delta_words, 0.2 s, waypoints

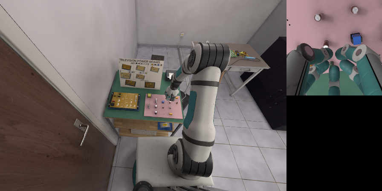R 238 806 542, -1 100 0, -34 -1 94, 18, tips 0 -17 147, 16 -5 146, 10 14 146, -10 14 146, -16 -5 146. Base. Camera 897, 0 82 58, 100 0 0

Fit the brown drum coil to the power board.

R right 29 down 2 near 3 ccw 2 open 1t500500500i500500500m500500500r499500500l500500500 B500500500
